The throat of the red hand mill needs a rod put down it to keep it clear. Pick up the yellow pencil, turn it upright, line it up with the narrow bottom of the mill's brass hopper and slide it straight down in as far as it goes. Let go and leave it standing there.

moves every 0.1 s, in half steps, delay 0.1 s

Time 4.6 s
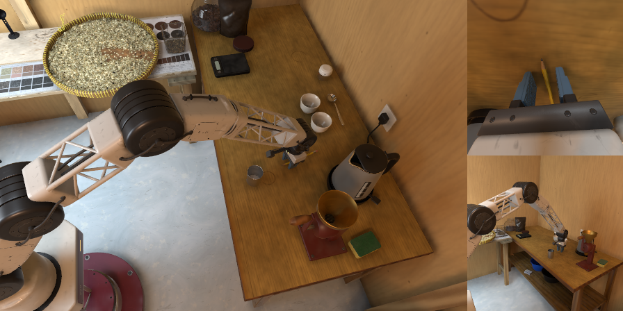C559 R570789415500600500457500590036e459645358

hold
hold
R500500500500500500464
hold
hold
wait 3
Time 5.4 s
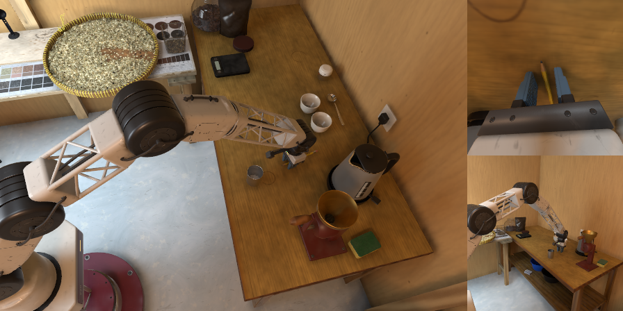C559 R570790415500600500457500590025e459645358

hold
hold
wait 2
R500478500
R500454500
R501424498497500503500
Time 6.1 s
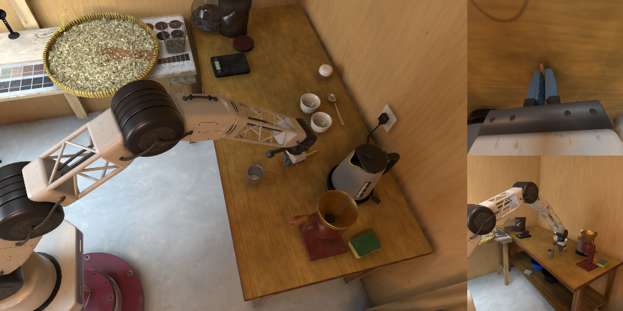C559 R570785415500600500457500590006e457643357

R498406495494498511500
R499386491488488521500
R495380483482478532500
R496382475478468537500
R499386468476460536500
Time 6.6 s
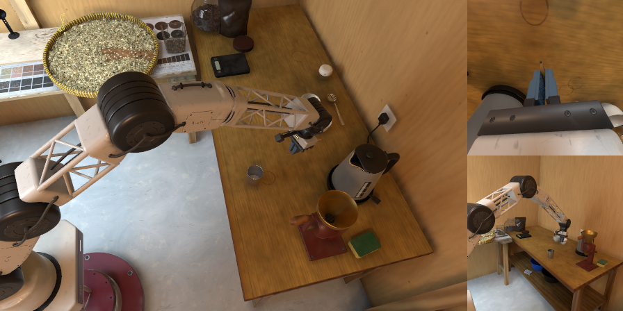C559 R569756411481597486444500583006e454636355

R501390462472456535500
R503390456469454531500
R506394449466454528500
R508394445465456525500
R510396444462456522500
